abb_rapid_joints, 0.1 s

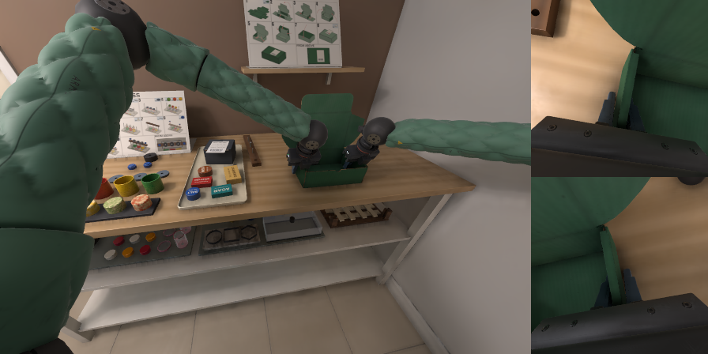R joints 107 48 -108 107 -101 61 -137, 839 -198 860, 45 13 -88, 34 -94 3, 17. L joints 123 20 -125 110 85 -66 107, 762 14 859, 43 16 -89, 33 -94 -2, 17. Torso joints 461. Base. Camera 137 17 1240, 81 17 -56, 20 -98 0
T_ROB_R: MoveAbsJ [106.8,47.9,-108.1,107.3,-101.1,61.3,-136.9], vmax, fine, tool0;
T_ROB_R: g_MoveTo 16.7;
T_ROB_L: MoveAbsJ [123.0,19.8,-125.3,110.0,85.0,-66.3,106.5], vmax, fine, tool0;
T_ROB_L: g_MoveTo 16.5;
Set_torso [461.0];
Set_base [0.0,0.0,0.0];

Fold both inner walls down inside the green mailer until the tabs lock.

T_ROB_R: MoveAbsJ [105.7,48.3,-108.2,107.7,-103.6,58.8,-135.0], vmax, fine, tool0;
T_ROB_L: MoveAbsJ [122.8,18.8,-126.5,110.4,81.2,-66.2,109.9], vmax, fine, tool0;
T_ROB_L: g_MoveTo 24.6;
Set_torso [458.0];
